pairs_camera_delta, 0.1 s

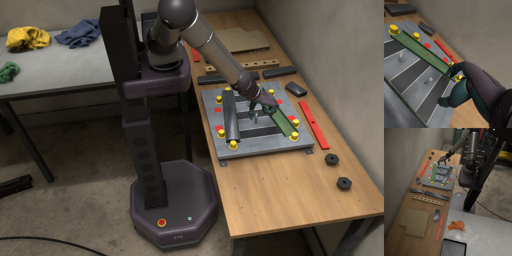R 276 -56 1235, 5 72 70, 95 -25 19, 67, tips 15 6 125, 24 88 126, 7 88 126, -10 40 66, -22 39 59. Base. Camera 1804, -6 -72 -70

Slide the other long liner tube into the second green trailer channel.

position x=-8 y=-25 z=+26 rotation rx=-0.3 ry=-4.6 rz=-4.4 grip=-1 thumb thumb_x=-1 thumb_y=+0 thumb_z=+0 index index_x=+0 index_y=+0 index_z=+0 middle middle_x=+0 middle_y=-1 middle_z=+0 ring ring_x=+0 ring_y=+0 ring_z=+0 little little_x=+0 little_y=+0 little_z=+0
